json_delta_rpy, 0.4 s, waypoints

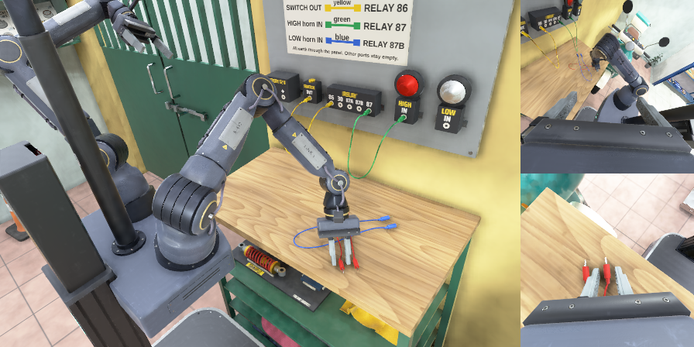R 364 -396 20, -34 -31 -89, -68 73 1, 28. L 296 175 566, 3 -82 -58, -85 -32 41, 110. Base. Camera -221 -779 783, 56 63 -54, 68 -72 -13

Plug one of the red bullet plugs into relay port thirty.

{"right": {"position": {"x": -1.6, "y": -0.8, "z": -5.1}, "rotation": {"roll": -0.1, "pitch": -0.1, "yaw": 0.0}, "grip": 0.00}, "left": {"position": {"x": -0.1, "y": 0.0, "z": 0.0}}, "base": {"forward": 0.1, "left": 0.0, "turn_left": 0.0}}
